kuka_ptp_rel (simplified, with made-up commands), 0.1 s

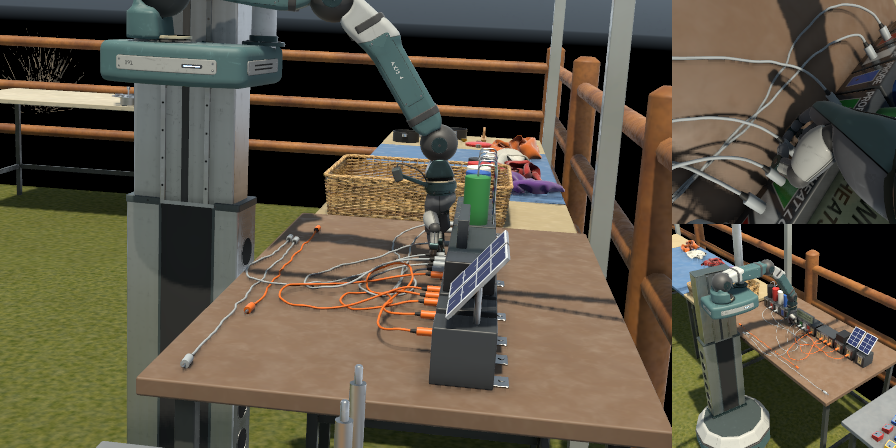R joints -101 84 63 27 -87, -16 568 26, 58 16 -80, -80 -4 -59, 0, tips 19 40 104, 19 61 107, 7 45 62. Torso joints 878. Base. Camera 1893 850 498, -95 -24 -21, -26 96 4

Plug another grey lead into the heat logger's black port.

; hold
